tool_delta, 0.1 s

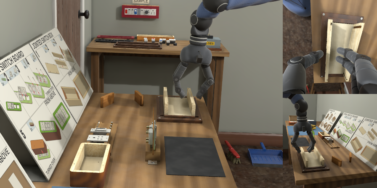R 192 428 1645, -8 100 3, -100 -8 1, 40, tips 0 -32 177, 15 30 178, -15 30 178. Base. Camera 503, 1 26 97, 100 -3 0

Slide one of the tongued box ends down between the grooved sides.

R481538479500502495501t500499500i500500500m500500500 B500500500
